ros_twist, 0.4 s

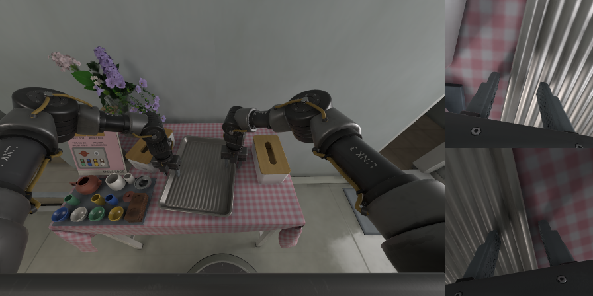R 570 -52 22, 0 0 -100, -12 -99 0, 50. L 524 234 22, 0 0 -100, -12 -99 0, 49. Base. Head 0 50. Camera 127 0 678, 64 0 -77, 0 -100 0

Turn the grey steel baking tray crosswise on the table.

right_twist: {linear: {x: -0.001, y: 0.002, z: 0.002}, angular: {x: 0.01, y: 0.00, z: 0.01}}
right_gripper: {position: 0.000}
left_twist: {linear: {x: 0.000, y: 0.001, z: 0.000}, angular: {x: 0.00, y: 0.00, z: 0.00}}
left_gripper: {position: 0.000}
cmd_vel: {linear: {x: 0.000, y: 0.000}, angular: {z: 0.000}}
head: {pan: 0.00, tilt: 0.00}
